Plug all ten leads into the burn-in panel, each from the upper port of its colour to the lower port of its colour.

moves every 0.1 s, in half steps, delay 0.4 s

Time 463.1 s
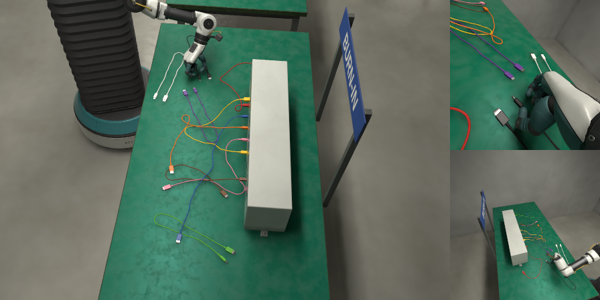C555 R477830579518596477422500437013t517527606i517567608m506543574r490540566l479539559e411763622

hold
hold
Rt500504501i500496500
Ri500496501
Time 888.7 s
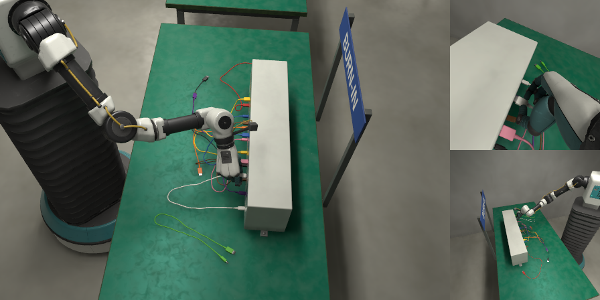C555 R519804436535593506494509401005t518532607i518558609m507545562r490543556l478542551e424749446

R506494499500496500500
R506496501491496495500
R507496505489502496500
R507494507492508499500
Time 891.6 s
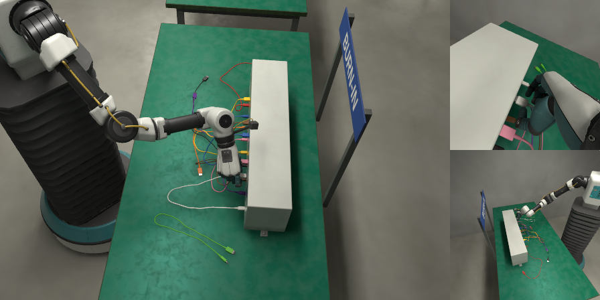C555 R519804436533594503496504400013t517527607i517566608m507544573r490541562l478540557e424750446

R498498500498500500500
Rr500499501
R498496502
hold
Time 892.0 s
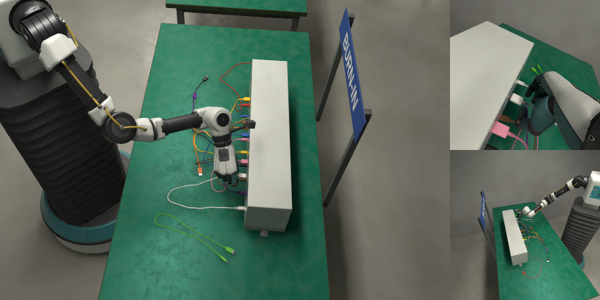C555 R516805436531595499496500400013t517527607i517566608m507544574r490541565l479540559e423751446

R498496502500504500500
R498498502500508500500l500499501
R498498502500510500500
R496498503500510500500
R498498502500508500500
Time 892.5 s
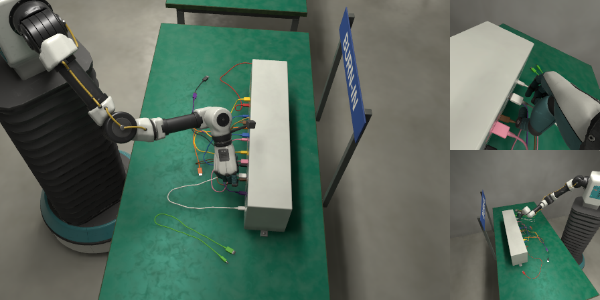C555 R516805436531595498496499400013t517527607i517566608m507544574r490540566l479540559e423751447

hold
R498496500
hold
Rt501505500i501495500
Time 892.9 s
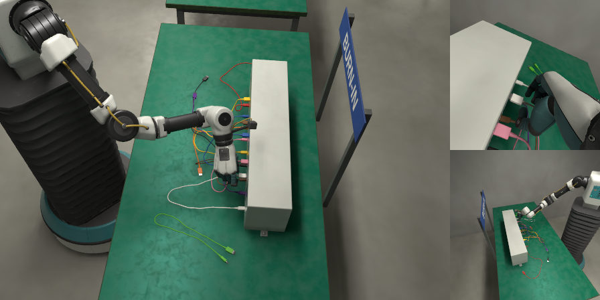C555 R516805436531595496489500401013t517527607i517566608m507544574r490540566l479539560e424752449

hold
Ri500495500
Ri500495500
Rt500502500i501495500
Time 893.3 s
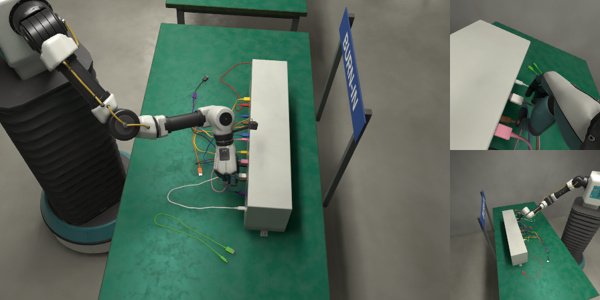C555 R516805436530595496488500401013t517527607i517566608m507544574r490540566l479539560e425752450

Rt500498500i501494500
Rt500496500i501494500
Ri500495499
Rt500505498i500496497l500501499
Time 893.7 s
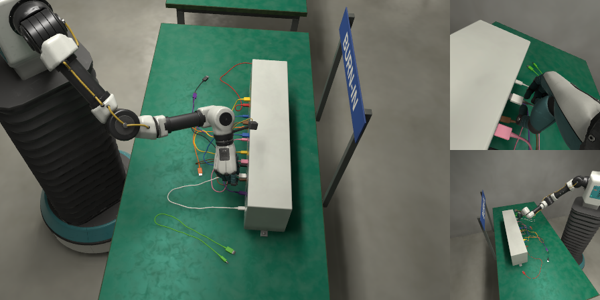C555 R516805436530595496488500401006t518532607i518561608m507544574r490540566l479539560e424752450

Rt501515494i502491493m500500498r500501498l501501498
Rt502521490i503486489m500500497r500500497l501500497
Rt501515492i502489493m500500497r500500497l501500497
Rt502515492m500500497r500500497
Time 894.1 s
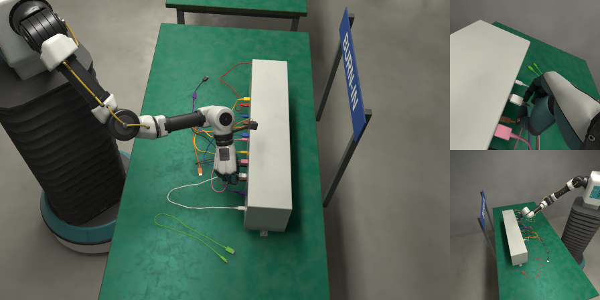C555 R516805436530595496488500401004t518530607i519554608m507544574r490540566l479539560e424752450

Rt502517490i503486491m500500497r500500497l501500498
Rt502519489i503484490m500500497r500500497l500500498
Rt502521487i503482488m500500497r500500497l500500498
Rt503522485i504482487m500500497l500500498
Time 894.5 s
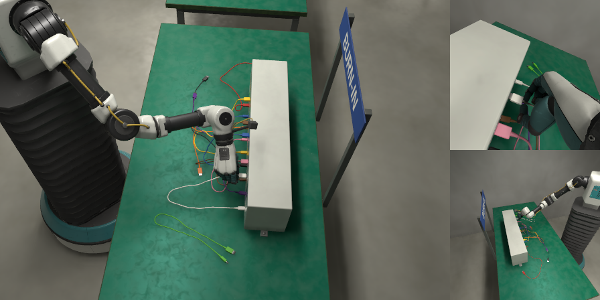C555 R516805436531595496488500401000t517534607i519553607m507544572r490540564l479539558e424752450

Ri504482487r500500498
Rt502518489i503487491m499500500r500501500
Rt501508495i500499497m500498504r500500502l500500502
Rt500499499i499508500m500500508r500501505l500500505
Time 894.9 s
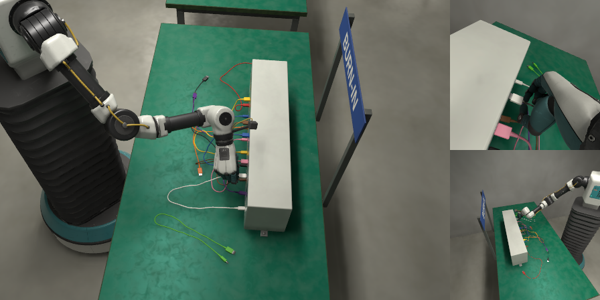C555 R516805436531595496488500401000t517534608i519552607m507544568r490540560l479539554e424752450

Rt501497499i499510500
Ri499510501r500500504
Rt500497500i499505501m500500502l500500502
Rt500499500i500501500r500500502
Ri500499500
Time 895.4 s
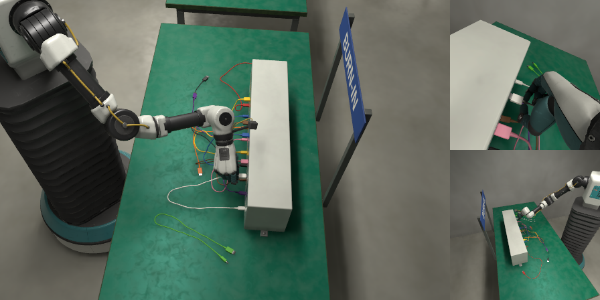C555 R516805436531595496488500401000t517534607i519555607m507542570r490540561l479539555e424752450

hold
Ri500499500
hold
hold
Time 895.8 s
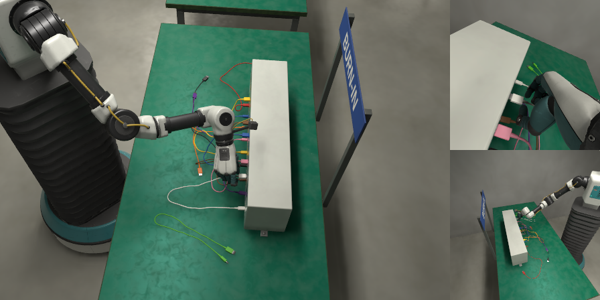C555 R516805436531595496488500401008t518531606i518564608m507543574r490540565l478539559e424752450

R496496501
R494496501t500505500i501495500
hold
Ri501495500
Rt500497500i500495500
Ri500495500
Ri500495500
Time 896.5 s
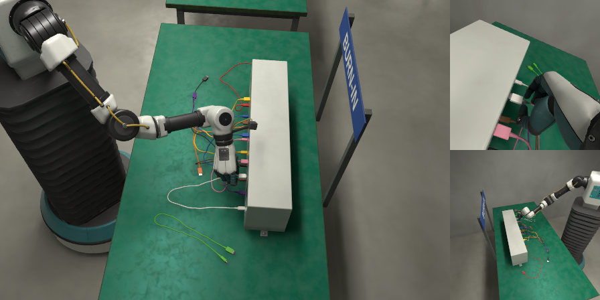C555 R516805436531595496488500401004t518533607i518560608m507543574r490540566l478539559e424752450

Rt500501499i500498499
Rt501510496i502493495m500500498r500500498l501500499
Rt502517492i503487491m500500497r500500497l501500497
Rt502520489i503484488m500500497
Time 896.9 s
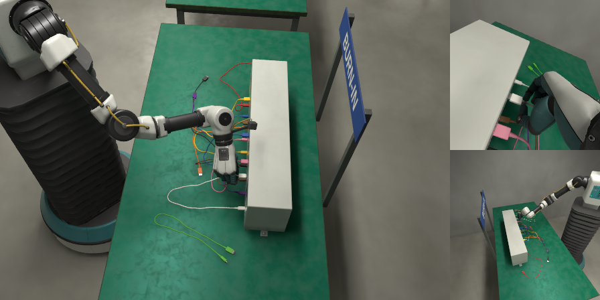C555 R516805436530595496488500401002t518532607i519554608m507543574r490540566l478539559e424752449

Rt502519489i503483488m500500497r500500497
Rt503520488m500500497r500500497l500500498
Ri504482487m500500497l501500498
Rt503520487i504482486m500500497r500500497l501501498
